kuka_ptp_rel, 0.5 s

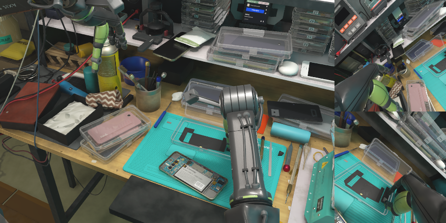R joints 53 49 -37 89 51 -75 21, 589 -335 39, 1 0 -100, 100 4 1, 7, tips 15 31 124, 16 63 126, 6 44 74, -10 40 66, -21 39 60. L joints 106 10 -81 82 -111 92 -110, 541 -33 231, 0 0 -100, -100 0 0, 96, tips 15 12 123, 21 -106 124, 4 -106 125, -13 -107 122, -28 -104 102. Torso joints 262. Camera -55 -448 642, 71 32 -63, 41 -91 0

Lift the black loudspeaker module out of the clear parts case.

R: PTP_REL {A1 -1.65, A2 0.11, A3 -0.13, A4 0.44, A5 -0.87, A6 1.29, A7 0.86}
R: GRIP(7.6)
